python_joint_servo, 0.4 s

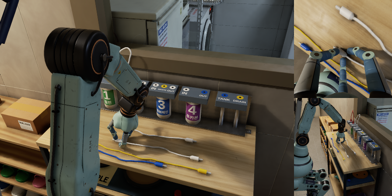R joints -1 3 124 27 43 69, 368 82 19, 0 31 -95, 2 -95 -31, 24, tips 0 -19 145, 18 10 147, -18 10 147. Torso joints 53. Base. Camera -277 -303 718, 76 31 -57, 34 -94 -5
arm.servo_j([-0.013, 0.045, 2.171, 0.468, 0.742, 1.208])
arm.gripper.move(0.024)
arm.move_thumb(0.000, -0.019, 0.145)
arm.move_index(0.018, 0.010, 0.147)
arm.move_middle(-0.018, 0.010, 0.147)
torso.move(0.053)
base.move(0.000, 0.000, 0.000)

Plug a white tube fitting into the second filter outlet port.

arm.servo_j([-0.028, 0.050, 2.174, 0.460, 0.730, 1.227])
arm.gripper.move(0.027)
arm.move_thumb(0.000, -0.023, 0.147)
arm.move_index(0.018, 0.010, 0.146)
arm.move_middle(-0.018, 0.010, 0.146)
